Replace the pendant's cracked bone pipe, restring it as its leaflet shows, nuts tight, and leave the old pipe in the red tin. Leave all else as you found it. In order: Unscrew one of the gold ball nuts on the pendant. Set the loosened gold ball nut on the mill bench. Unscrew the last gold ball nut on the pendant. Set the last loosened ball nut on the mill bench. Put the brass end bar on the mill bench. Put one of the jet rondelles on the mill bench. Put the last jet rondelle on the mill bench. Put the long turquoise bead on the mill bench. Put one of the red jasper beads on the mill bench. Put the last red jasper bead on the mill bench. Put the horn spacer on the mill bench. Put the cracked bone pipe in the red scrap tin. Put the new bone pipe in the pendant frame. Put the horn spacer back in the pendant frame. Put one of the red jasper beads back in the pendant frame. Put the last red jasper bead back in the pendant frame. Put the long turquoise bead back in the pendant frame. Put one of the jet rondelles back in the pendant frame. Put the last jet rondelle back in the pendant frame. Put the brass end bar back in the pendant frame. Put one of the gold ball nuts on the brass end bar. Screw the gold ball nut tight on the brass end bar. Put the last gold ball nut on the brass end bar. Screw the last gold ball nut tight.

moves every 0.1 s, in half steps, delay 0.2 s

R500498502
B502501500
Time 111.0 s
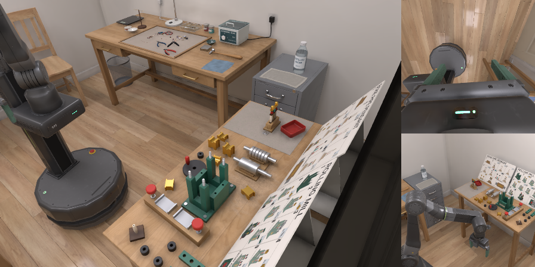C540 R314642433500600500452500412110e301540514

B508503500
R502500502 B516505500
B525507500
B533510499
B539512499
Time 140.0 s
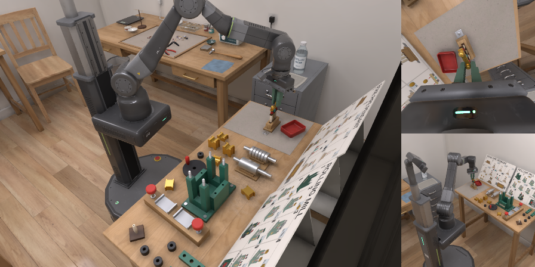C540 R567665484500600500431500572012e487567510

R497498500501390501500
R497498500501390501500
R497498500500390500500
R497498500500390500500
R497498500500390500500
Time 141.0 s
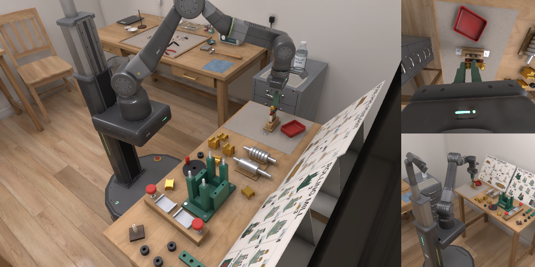C540 R567665485500600500462500408012e487567509

R497498500500390500500
R497498500500390500500
R497500500500390500500
R497500500501390501500
R496498499501390501500
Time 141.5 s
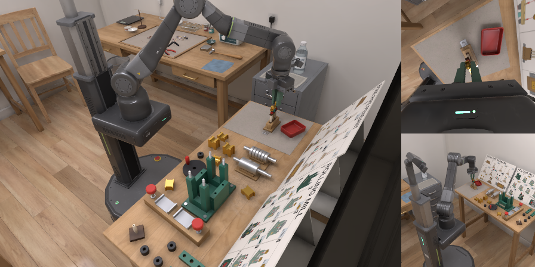C540 R567665485500600500569500428012e487567510

R497498497500390500500
R497498497500390500500
R497500500500390500500
R497500500500392500500
R497500500500390500500
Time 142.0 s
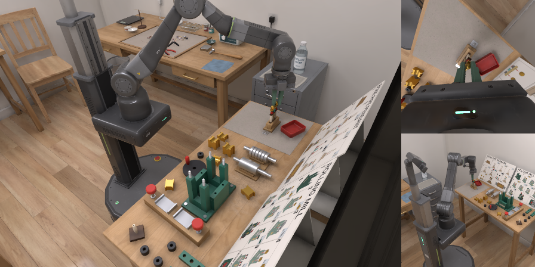C540 R567665484500600500597500524012e487567509

R499498499500390500500
R499498499500390500500
R497498500501416499500
R497498500501460499500
hold
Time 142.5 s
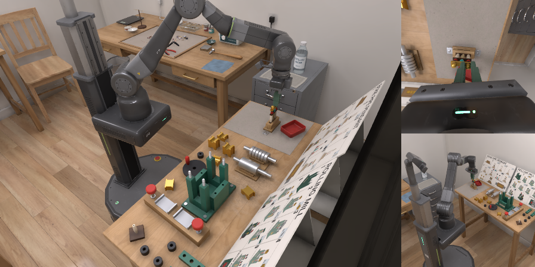C540 R567665485500600500540501591012e487567510

hold
R497498500500500500510
R497498500500500500507
hold
hold
hold
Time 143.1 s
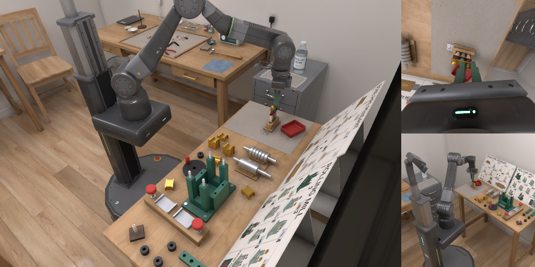C540 R567665485500600500531500595022e487567510

hold
R499500499500508500500
R499500499500546500500
R499498499500588500500
R497496500500606500500
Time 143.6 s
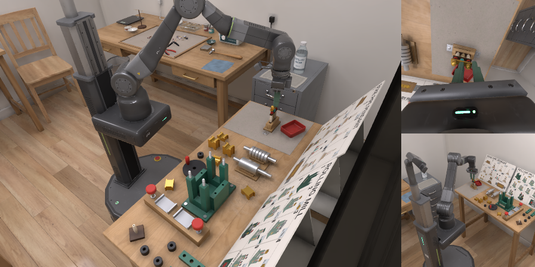C540 R567665484500600500545500589019e487567510

R497498500500610500500
R497498500500610500500
R497498500500610500500
R499498499499610499500
R499498499499610499500
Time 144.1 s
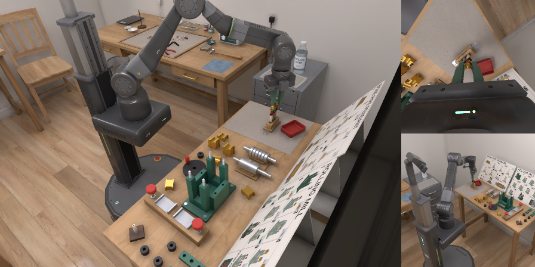C540 R567665485500600500598500517019e487567509

R497498500500610500500
R497498500500610500500
R497500500500610500500
R497500500500608500500
R497498500500608500500
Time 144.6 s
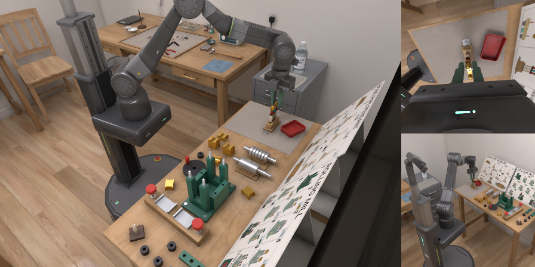C540 R567665485500600500556500417019e487567510

R499498499500610500500
R499498499500610500500
R497498500500610500500
R497498500501610499500
R497498500501610499500
